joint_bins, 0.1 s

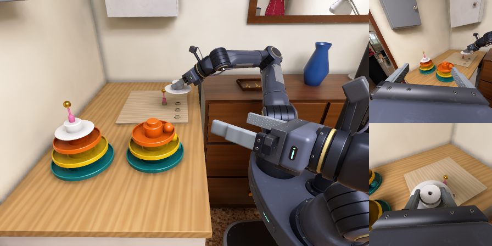R joints 106 45 126 121 79 -70 63, 425 -439 164, 72 -40 -57, -49 -87 0, 52. L joints -4 -29 -12 121 63 53 71, 355 177 327, 67 -74 -7, -72 -63 -28, 110. Torso joints 344. Base. Camera 476 495 526, -7 -85 -52, -100 9 -1

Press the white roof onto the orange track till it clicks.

120 123 129 131 132 128 132 99 128 128 128 128 128 128 128 255 128 128 128 128
